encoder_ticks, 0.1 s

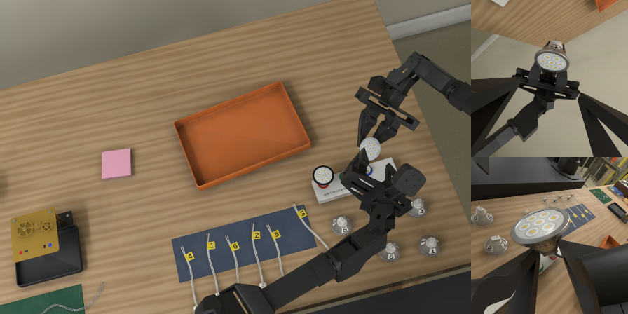R joints 24 48 51 57 95 35, 473 -103 164, -48 70 -53, 42 71 56, 21. L joints 72 40 62 -73 50 51, 405 -102 224, 88 -33 -35, 47 68 56, 66. Camera -103 160 1427, 44 1 -90, -23 -97 -13
2318,2594,2625,2694,3124,2451,21,2866,2499,2749,1219,2619,2626,66

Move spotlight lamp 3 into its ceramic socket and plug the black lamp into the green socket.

2314,2589,2632,2720,3120,2467,11,2858,2506,2744,1219,2615,2626,66
